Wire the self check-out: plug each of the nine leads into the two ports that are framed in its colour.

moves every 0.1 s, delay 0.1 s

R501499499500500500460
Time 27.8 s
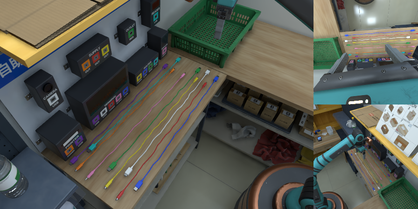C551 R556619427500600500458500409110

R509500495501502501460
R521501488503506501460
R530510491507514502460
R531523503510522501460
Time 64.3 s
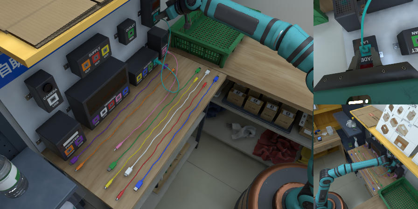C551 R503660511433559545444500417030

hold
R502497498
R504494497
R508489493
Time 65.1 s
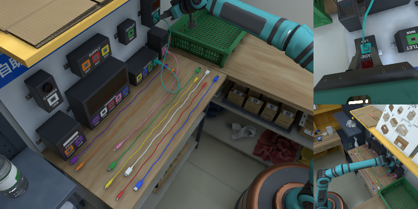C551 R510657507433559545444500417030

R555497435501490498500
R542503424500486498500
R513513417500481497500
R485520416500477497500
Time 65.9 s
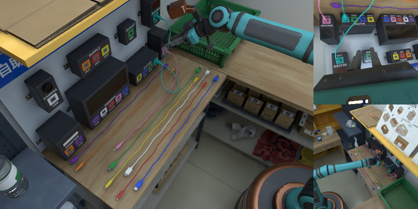C551 R515664464424561521476503403026

R440528425499472500500
R440528425499472500500
R440528425499473501500
R440528425499473502500
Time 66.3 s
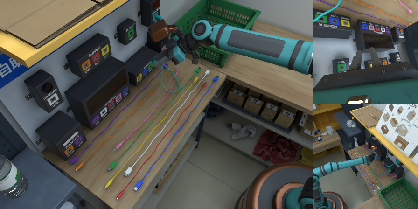C551 R500671444421562501500503400026

R440529425499473502500
R440532428499473502500
R439540436498475502500
R439548447498476501500
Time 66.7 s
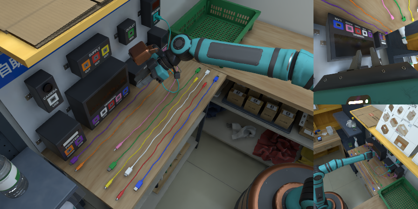C551 R479682420424561477531502405026

R441559466497481501500
R445566483497486501500
R456562498498491501500
R468551505
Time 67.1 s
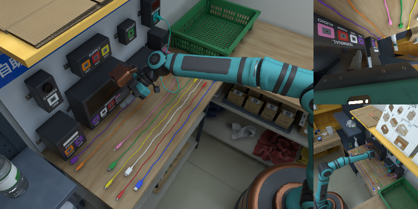C551 R462699409429559461549501413026

R481534507
R489520505
R495510503
hold
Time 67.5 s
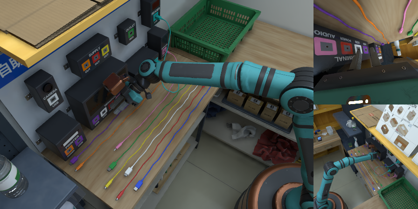C551 R455711411430559458552500414026

hold
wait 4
R501498501
hold
hold
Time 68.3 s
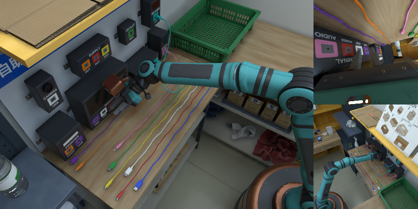C551 R454712412430559458552500414026

R500512500
R500525500500501499500
R500533500
R500531500
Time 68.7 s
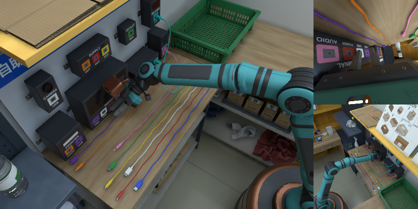C551 R454716412430559459551500414026

R501523500500500500500
R501515500
R501508500
R501503500500500500474
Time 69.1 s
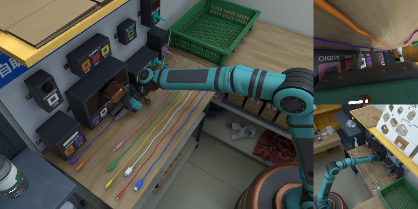C551 R454723412431559459551500414026

hold
R501499499
R501499499
hold
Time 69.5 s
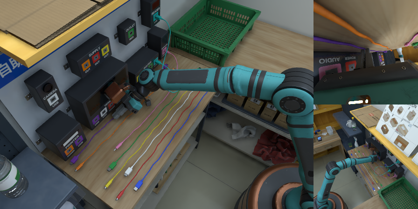C551 R454724412431559459551500414002

hold
R504484497
R509468494
R516446488501500502500
R523432482502501505500
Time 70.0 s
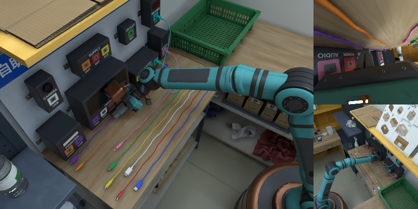C551 R455719411431559459551500414002

R529426476503502507500
R533425471504502508500
R537430464504502508500
R539439456504501507500
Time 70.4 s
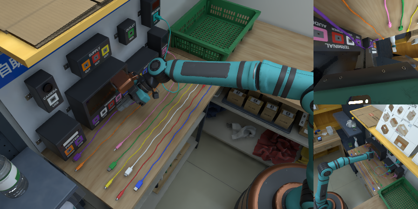C551 R464698404426555462549506413002

R542457445502499505500
R543477435
R543501430499497500500
R543520431498497497500
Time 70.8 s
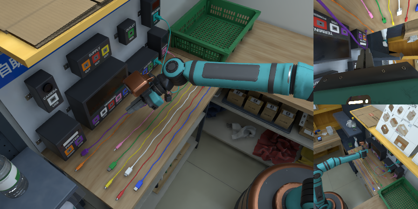C551 R476685388423552463549511413002

R542539438497497494500
R541553447496498492500
R540564461496499491500
R538569472497500491500
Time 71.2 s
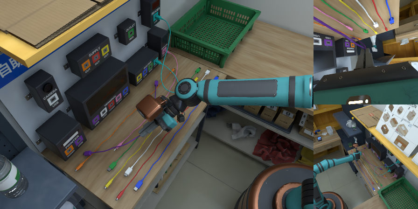C551 R488697369427555460551506414002

R532563484
R525551491499501496500
R517535495
R510521498500500499528
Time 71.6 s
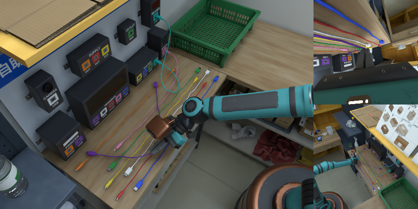C551 R498716363430559459551500414002

hold
hold
R502500500
R502498500
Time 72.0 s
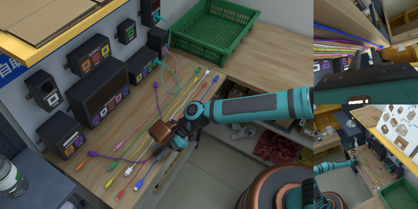C551 R499720363431559459551500414030

R501491500
R501483500
R500471500
R501462500
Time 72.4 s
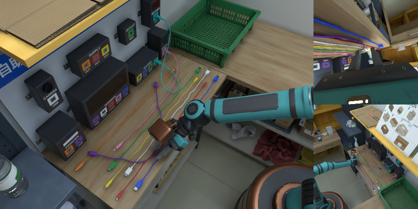C551 R499717363431559459551500414030

R501461500
R501466499
R501477499
hold
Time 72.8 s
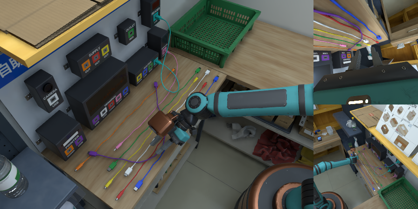C551 R499706363431559459551500414030

hold
hold
hold
R501486504500506499500
R501475509501512498500
